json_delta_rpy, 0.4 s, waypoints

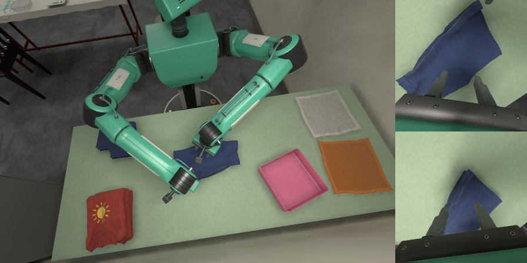R 675 -118 148, -18 -1 -98, -70 -70 14, 55. L 567 -21 148, -3 -18 -98, -73 -67 14, 54. Base. Camera 819 -48 947, -41 3 -91, 22 97 -6

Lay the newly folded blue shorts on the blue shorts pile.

{"right": {"position": {"x": 0.2, "y": -0.3, "z": -0.2}}, "left": {"position": {"x": 0.1, "y": -0.3, "z": -0.1}}, "base": {"forward": -1.8, "left": -34.4, "turn_left": 11.5}}
